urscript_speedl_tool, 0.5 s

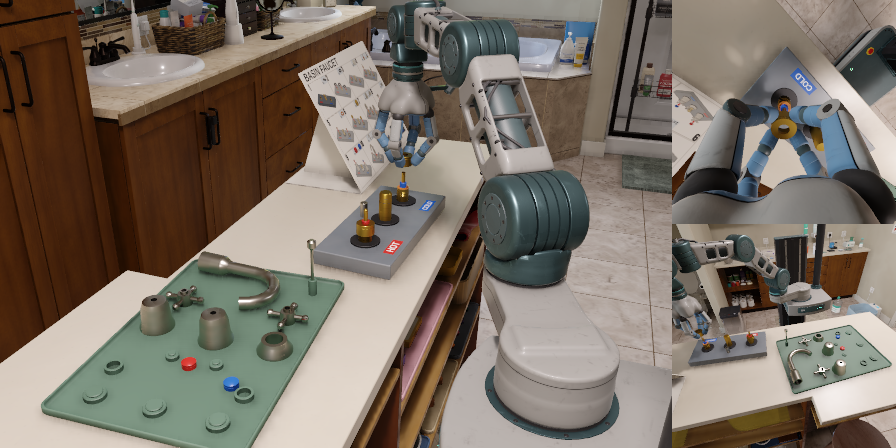R 137 456 1281, 0 100 0, -42 0 -91, 27, tips 0 -23 157, 23 0 157, 0 23 156, -23 0 157. Base. Camera 589, 0 43 90, 100 1 0

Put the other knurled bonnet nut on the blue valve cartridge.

speedl(in_tool([0.001, 0.001, 0.013, 0.00, 0.00, 0.00]), a=5)
rq_move(236)
set_thumb([0.000, 0.000, 0.000])
set_index([0.000, 0.000, 0.000])
set_middle([0.000, 0.000, 0.000])
set_ring([0.001, -0.002, -0.001])
set_base([0.000, 0.000, 0.000])
